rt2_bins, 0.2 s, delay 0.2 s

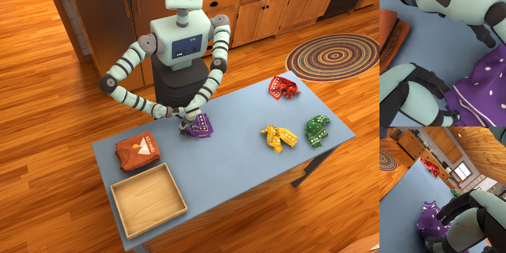R 361 -131 881, 10 44 -89, 19 87 45, 30, tips 13 18 104, 18 60 105, 4 61 105. L 464 -153 882, 9 42 -90, 19 88 43, 30, tips 13 -18 104, 18 -61 105, 3 -61 105. Base. Camera 1184 -519 2098, -50 26 -82, 42 91 3

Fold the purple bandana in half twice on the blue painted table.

0 128 128 136 121 130 128 158 128 128 128 128 128 128 128 128 128 128 127 136 122 128 128 159 128 128 128 128 128 128 128 128 128 128 128 128
